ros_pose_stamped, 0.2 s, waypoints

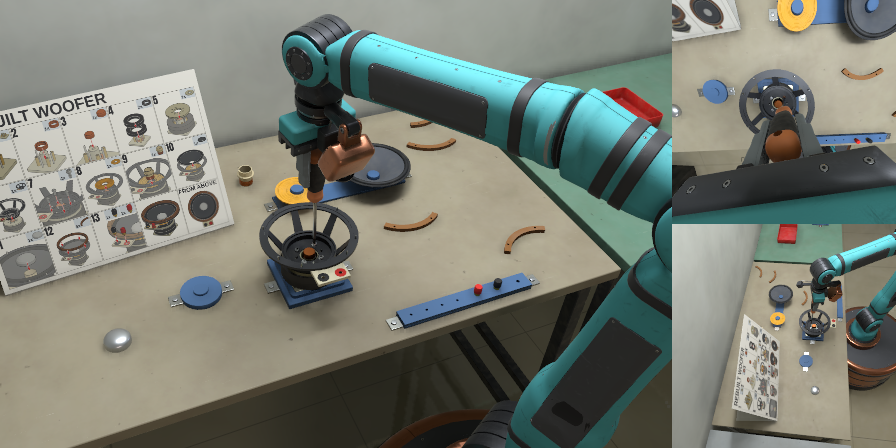R 419 253 218, 5 1 -100, 32 -95 1, 33. Camera -450 467 901, 72 -21 -66, -25 -97 3
pose: {position: {x: 0.4190, y: 0.2530, z: 0.2184}, orientation: {x: 0.987, y: 0.160, z: 0.025, w: 0.001}}
gripper: {position: 0.0326}

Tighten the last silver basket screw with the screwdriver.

pose: {position: {x: 0.4188, y: 0.2527, z: 0.2183}, orientation: {x: 0.993, y: 0.114, z: 0.026, w: 0.003}}
gripper: {position: 0.0232}
